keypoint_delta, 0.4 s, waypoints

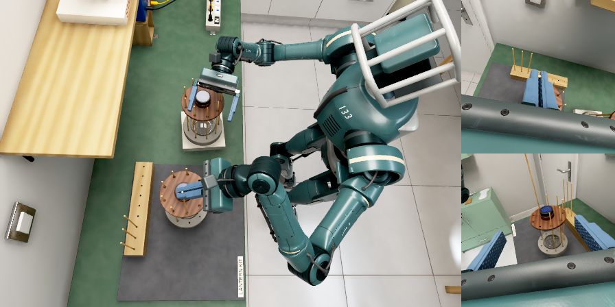R 6 766 452, -23 28 -93, -97 0 24, 110. L -52 683 184, -80 60 -3, -4 0 100, 3. Base. Camera 1972, 8 92 39, 100 -9 0

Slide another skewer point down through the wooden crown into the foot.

R500500500 L498625499502501496502501505
